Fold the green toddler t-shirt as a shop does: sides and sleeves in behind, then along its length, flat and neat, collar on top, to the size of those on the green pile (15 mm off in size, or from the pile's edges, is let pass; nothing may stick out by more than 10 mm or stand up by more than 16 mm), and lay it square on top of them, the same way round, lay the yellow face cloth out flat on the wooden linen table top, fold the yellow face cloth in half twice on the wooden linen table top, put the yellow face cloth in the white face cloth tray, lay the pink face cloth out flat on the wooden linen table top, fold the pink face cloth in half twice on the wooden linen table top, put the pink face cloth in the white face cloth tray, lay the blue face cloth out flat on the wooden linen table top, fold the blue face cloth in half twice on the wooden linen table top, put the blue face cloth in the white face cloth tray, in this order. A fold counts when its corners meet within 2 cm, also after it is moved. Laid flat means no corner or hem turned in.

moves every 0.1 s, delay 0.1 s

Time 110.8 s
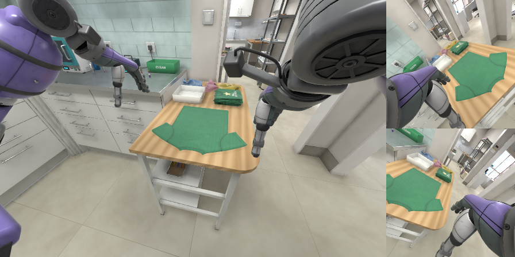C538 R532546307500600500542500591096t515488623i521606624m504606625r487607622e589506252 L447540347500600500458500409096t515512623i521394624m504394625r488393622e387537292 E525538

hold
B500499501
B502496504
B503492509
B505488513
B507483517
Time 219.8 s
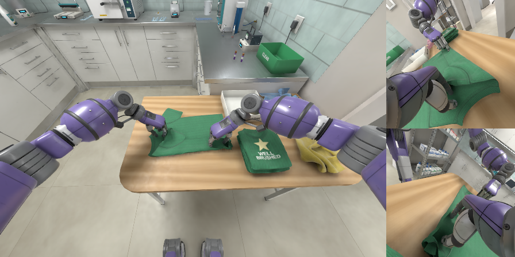C551 R522623328498600500403498476031t515515624i515578626m506543574r490540566e589558281 L454624340500600500400500496006t515468624i515438625m506457574r490460566e401566277 E500552

L496502501
L493502502t500501500i500499500
L492502502
L492502502
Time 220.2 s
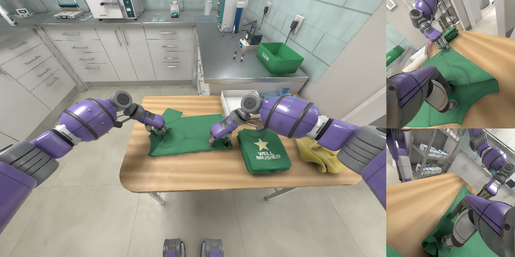C551 R522623328498600500403498476031t515515624i515578626m506543574r490540566e589558281 L453624341500600500400500496006t515468624i515437626m506457574r490460566e400566277 E500552

L492502502
L492502502
L491502503
L491502503t500502501i500501500
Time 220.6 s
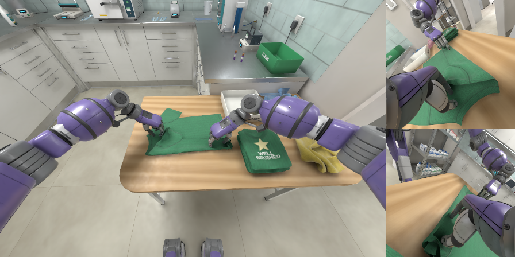C551 R522623328498600500403498476031t515515624i515578626m506543574r490540566e589558281 L450624342500600500400500496006t515468624i515437626m506457574r490460566e400566277 E500552

L491502503
L492502502
L492502502t500503500
L492502502
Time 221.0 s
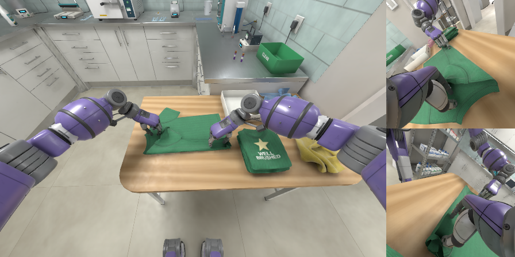C551 R522623328498600500403498476031t515515624i515579626m506543574r490540566e589558281 L447624343500600500400500496006t515468625i515437626m506457574r490460566e400565277 E500552

L491502502
L491501502
L491502503i500501499
L493502502
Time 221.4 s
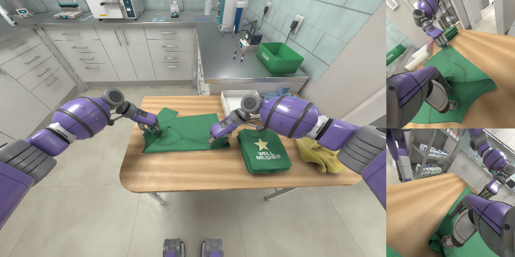C551 R522623328498600500403498476031t515515624i515579626m506543574r490540566e589558281 L444624343500600500400500496007t515469624i515437626m506457574r490460566e400565277 E500552

hold
Lt500501500i500501500
Lt500495499i500505499m500500498r500500498
L499501500t500493498i501507498m500500497r500500497
R501499500 Lm500500497
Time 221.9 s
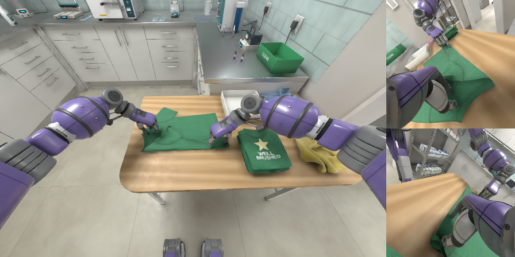C551 R522623328498600500403498476031t515515624i515579626m506543574r490540566e589558281 L443624344500600500400500496004t515467624i516440625m506457573r490460565e400565277 E500552

R503498500i500499499 Lm500500497r500500497
R504498501 Li500501500m500500497r500500497
R504498501 Lm500500497
R504497501 Lt500501501i500499501m500500497r500500497
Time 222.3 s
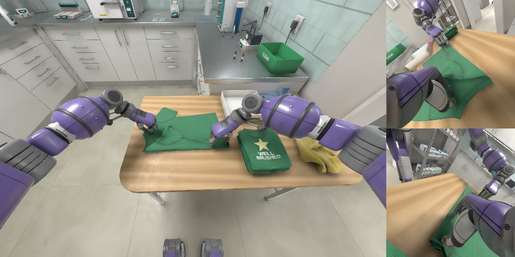C551 R523622328498600500403498476031t515515624i515579625m506543574r490540566e590557281 L443624344500600500400500496000t515462622i516445623m507456570r490460562e400565277 E500552

R505496500 Lt500502501i500498501m500500497
R506496500 Lt500503501r500499499
R506496501i500500501 Li499498501m500499500
R506495501 Lt500503501i499497501m500500502r500499502
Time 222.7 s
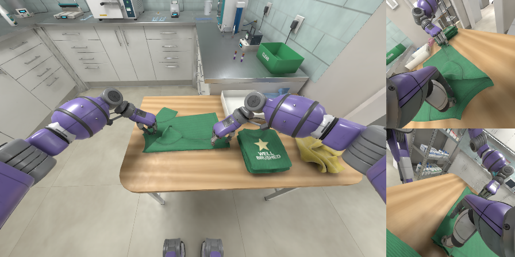C551 R525621328498600500403498476031t515515624i515578625m506543574r490540566e591557280 L443624344500600500400500496000t515463623i517444624m507456566r490459559e400565277 E500552

R506493501 Lm500500503r500500503
R505491501 Lm500501503
R505490501 Li500498501m500500503r500501502
R504493501 Lt500502501r500501502
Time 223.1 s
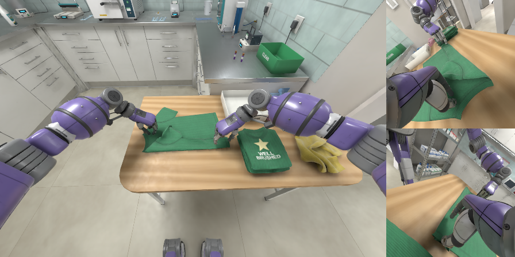C551 R527618328498600500403498476031t515515624i515579626m506543574r490540566e592555279 L443624344500600500400500496000t515465623i516443624m507456569r490459562e400565277 E500552

R502497500 Lm500500502
Lt500501501
Lr500500501
Rt500501500i500499500
Rt501504500i501496500m500500499 L501498500m499500501r500500501
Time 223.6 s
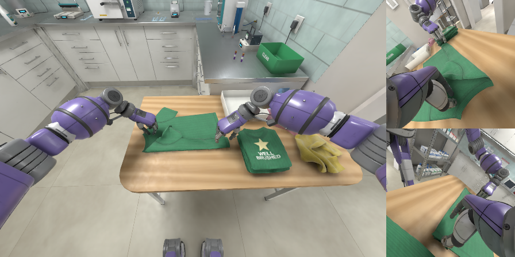C551 R528616328498600500403498476031t515515624i515579626m506543574r490540566e593555279 L443624344500600500400500496000t515465624i516443625m507457572r490460564e400565277 E500552

R499501501500501500500t500501500i500499500m499500500 L501493501i499498500m499500502r500500501
R498501502500502500500t500502500i500498500m499500500 L503489502t500505500i499494500r500500502
R497500502500503499500t500506499i500494499m500500499r500500499 L504486502t500501500i500498500
R497500502500503499500t500503500i500496500m501500500r500500501 L506488503500501500500t500506500i499494501
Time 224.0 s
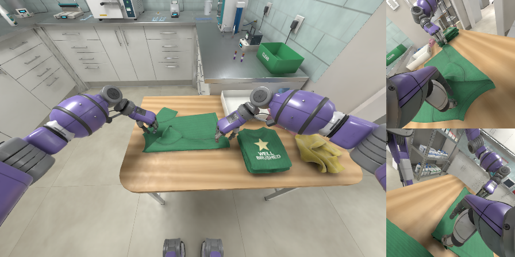C551 R528616329498600500403498477027t515517624i515576626m506543574r490540566e593555279 L444621344500600500400500496005t515468624i516439625m506457574r490460566e399564277 E500552

R497501502500503500500i500497500r500500501 L508490504t500502500i500498500
R497502502500503500500t500499500i500501500m500500501 L512494506500502500500t500505500i499495500
R497501502500503500500t500504500i500496500 L515496507500503500500t500501500i500499500
R496501503500504499500i500495500 L519496509500503500500t500503500i499496500
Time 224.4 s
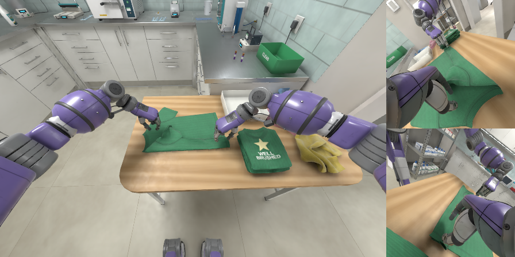C551 R527617330499600500402499482023t515520624i515573625m506543574r490540567e593555279 L448618346500600500400500498011t515472624i515435625m506457574r490460566e401563279 E500552

R497502503500504499500t500505500 L521496510500503500500t500501500i500499500
R497503502500504499500t500504500i500495500 L522497510500503500500t500503500i500497500
R498503502500504500500t500503500i500495500 L522498510500503500500t500501500i500499500
R498503502500503500500t500503500 L520499508500503500500t500503500i499497500
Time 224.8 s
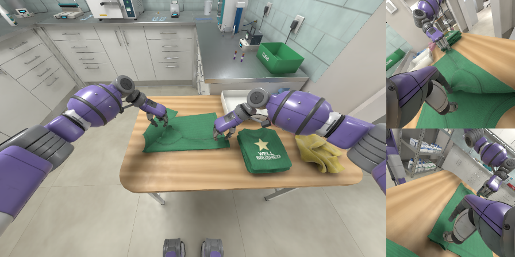C551 R526618331500600500401500487014t515526624i516567626m506543574r490540567e592555280 L456616350500600500400500503014t515474624i516433625m506457574r490460566e408562285 E500552

R498504502500503500500t500504500 L518499507t500501500i499499500
R498505501500503500500 L514502505500503500500t500501500i499499500
R498506501500504500500i500496499r500500499 L511506504500504500500
R498505502t500499500i500499500 L509511503501505500500
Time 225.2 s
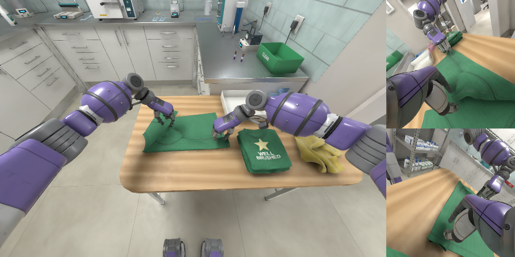C551 R525619331500600500400500492009t515529624i516564625m506543574r490540567e592556280 L463617352500600499400500507016t515475624i515432625m506457574r490460566e415562289 E500552

R499505502500503500500t500501500i500499500 L508514502501505500500
R499505501t500505499i500496499m500500499r500500499 L506515501500504500500
R500505501500502500500t500502500i499500500m500501500r500500501 L505513500500503500500
Rt500503499i500497499r500499500 L503508500
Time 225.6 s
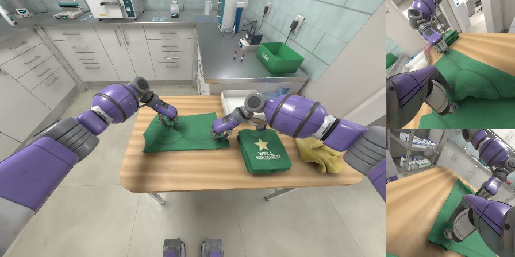C551 R524622332500600500400500495004t515532624i516560625m506543574r490540566e591557279 L466622353500600500401500514016t515475624i515432625m506457574r490460566e422563291 E500552

R500501500500501500500t500499501i500502501m500500501r500500501
hold
L500500500
hold
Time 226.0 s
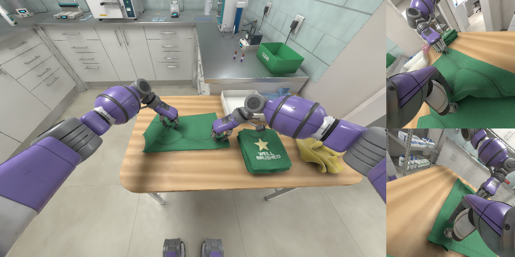C551 R524622332500600500400500496006t515531625i516562626m506544575r490540567e591557279 L466623353500600500401500514016t515475624i515432625m506457574r490460566e422563292 E500552

hold
R500501500
R500502500
hold
R500502500
R500502500
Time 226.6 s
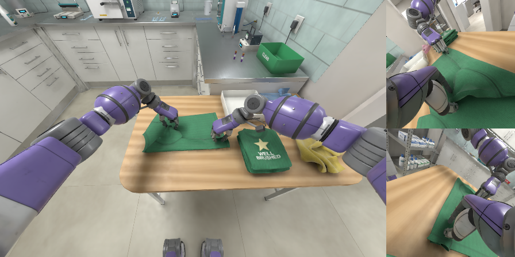C551 R524622332500600500400500496006t515531625i516562626m506544575r490540567e591557279 L466623353500600500401500514016t515475624i515432625m506457574r490460566e422563292 E500552

R500503500
hold
R500502500
R500502500
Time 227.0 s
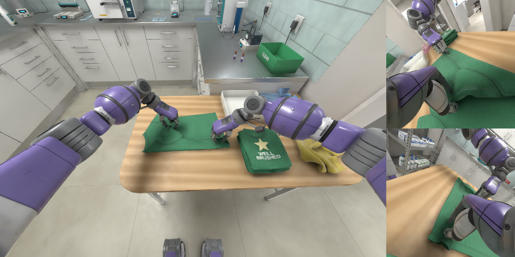C551 R524623332500600500400500496006t515531625i516562626m506544575r490540567e591558279 L466623353500600500401500514016t515475624i515432625m506457574r490460566e422563292 E500552

R500503500
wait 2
Ri499501499 Lt500499500i500501500
Lt500497500i500503500
Rt499500499 Lt501492499i501507499m500500498r500500498
Lt501491498i501508498m500500497r500500497
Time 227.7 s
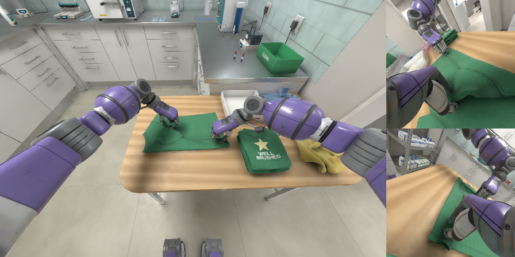C551 R524624332500600500400500496007t515531625i515562625m506544575r490540567e591558279 L466623353500600500401500514013t515473624i515434625m506457574r490460566e422563292 E500552

L500500501t501492498i501507498m500500497r500500497
Rt500502500m500500499 Lt500495499i500505499m500500497r500500497
Rt501506499i501496499m500500498r500500498 Lm500500497r500500497
Rt501510498i501492498m500500497r500500497 Lt500498500i500502500m500500497r500500497
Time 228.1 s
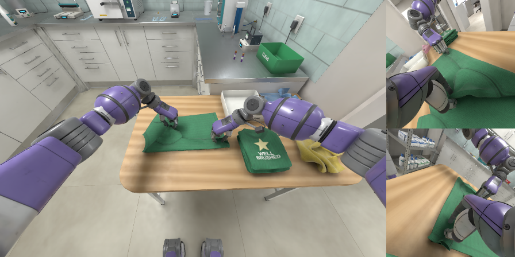C551 R524624332500600500400500496007t515531624i515562625m506544575r490540567e591558279 L466623353500600500401500514001t516465622i516441623m506457570r490460563e422563292 E500552

Rt501510497i501492497m500500497r500500497 Lt500497500i500502500m500500497r500500497
Ri501495498m500500497r500500497 Li500503500m500500497r500499497
Rt500502499i500499500m500500497r500500497 Lt500497500m500500497r500499497
Rm500500497r500500497 Lt500497499i501503499
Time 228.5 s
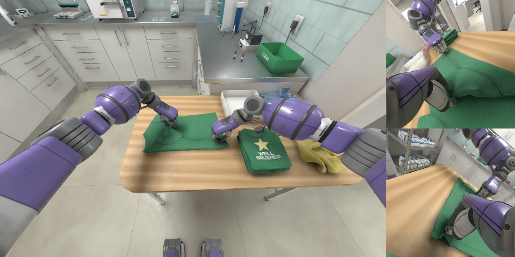C551 R524624332500600500400500496000t516541622i517555622m506544571r490540562e591558279 L466623353500600500401500514000t516462623i516444624m506457566r490459558e422563292 E500552

Rt500499501i500501501m500500497r500500497 Lt500497499i501503499m500499498r500499498
Rt500498501m500500497r500501497
Rt500497501i500502501m500500497 Lm500499499r500499499
Rt500497501i499503501m500500499r500501500 Lm500499499r500499500
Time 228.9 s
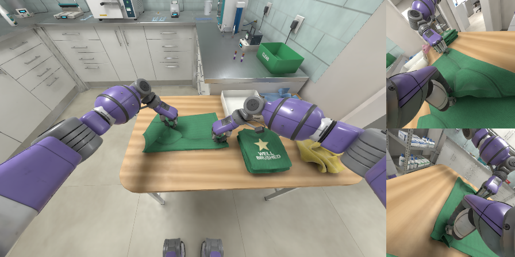C551 R524624332500600500400500496000t515539622i517556624m507544567r490541559e591558279 L466623353500600500401500514000t516461622i517445624m506456563r490458556e422563292 E500552

Rm500500501r500500502
Rt500497501i499503501m500500503r500500503
Rm500500503
Ri500503501m500500503r500499502
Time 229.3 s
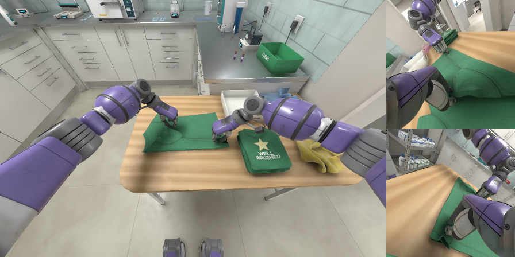C551 R524624332500600500400500496000t515537623i516558624m507544568r490541561e591558279 L466623353500600500401500514000t516461622i517445624m506455563r490457556e422563292 E500552

Rm500500503r500499502
Rt500498501r500499502
Rr500500502
Rm500500501
Rr500500501
L500496499
Rm499500501r500500501 L500492497
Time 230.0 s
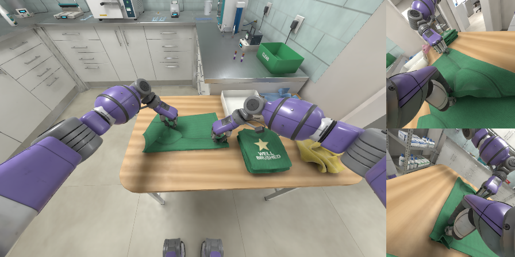C551 R524624332500600500400500496000t515537623i516559625m507544572r490540564e591558279 L466623353500600500401500514000t516461622i517445624m506455563r490457556e422563292 E500552

L500488495499499500500
L500487493499498500500
L500485492e483496495
L500484491500498500500e482496494
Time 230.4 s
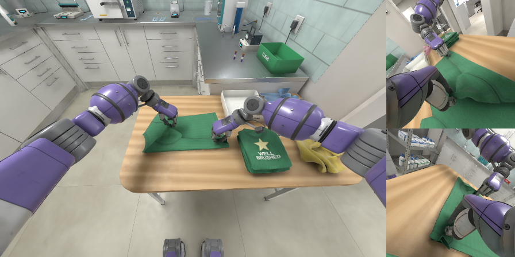C551 R524624332500600500400500496000t515537623i516559625m506544573r490540565e591558279 L467618351500600500401500512000t516461622i517445624m506455563r490457556e419563290 E500552

L500483489500498500500
L500483488500497500500
L500484487499497500500
L500483486499497500500
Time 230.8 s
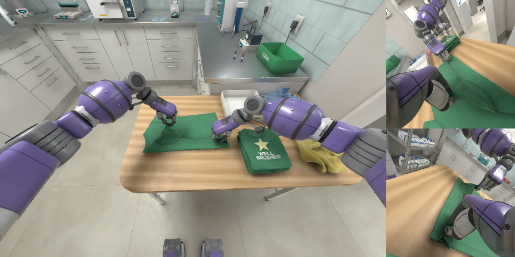C551 R524624332500600500400500496000t515537624i516560625m506544573r490540565e591558279 L466610346500600500400500508000t516461622i517445624m506455563r490457556e410561287 E500552

L500484484
L500485483500498499500
L500485481500497499500
L499484480500497500500
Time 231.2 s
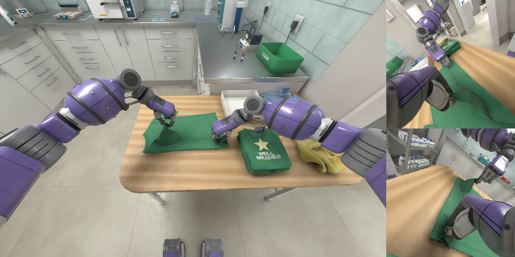C551 R524624332500600500400500496000t515537624i516560625m506544573r490540565e591558279 L467604339500600500400500505000t516461622i517445624m506455563r490457556e403561282 E500552

L499485479499497500500
L499486477499497500500
L500488477499497500500
L500490477500497500500
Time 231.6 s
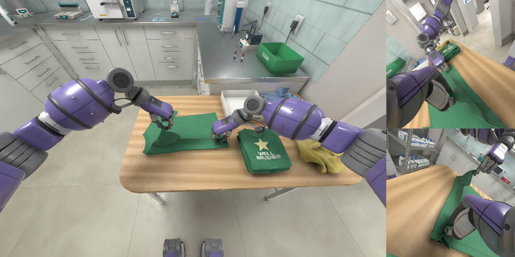C551 R524624332500600500400500496000t515537624i516560625m506544573r490540565e591558279 L466599331500600500400500501000t516461622i517445624m506455563r490457556e398560279 E500552

L500493476500497499500e484494486
L499495477
L499498478499497500500
Ri499501500 L499501479499496500500i500503499
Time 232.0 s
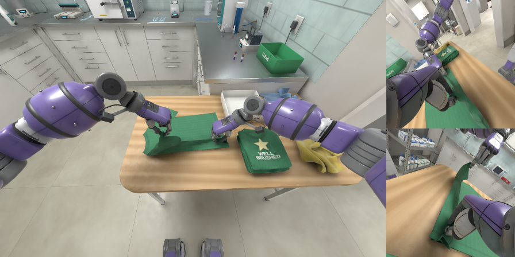C551 R524624332500600500400500496000t515537624i516560625m506544573r490540565e591558279 L466596321500600500400500497000t516461622i517445624m506455563r490457556e391558273 E500552

L499502480500496500500
L499503481500497500500
L499504483499498500500
L499505484499498500500
